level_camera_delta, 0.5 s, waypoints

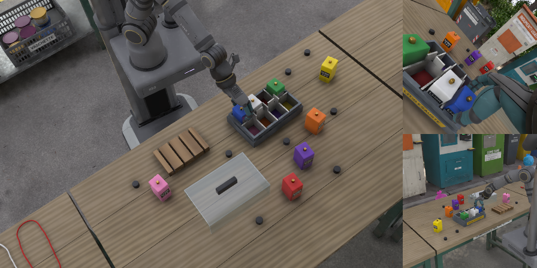R 10 1203 808, 1 100 0, 61 0 -79, 55, tips 13 5 104, 20 73 105, 5 72 105. Base. Camera 1285, -9 85 51, 99 10 0

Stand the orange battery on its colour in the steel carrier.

R501470500500500500502t500499500i500502500m500502500
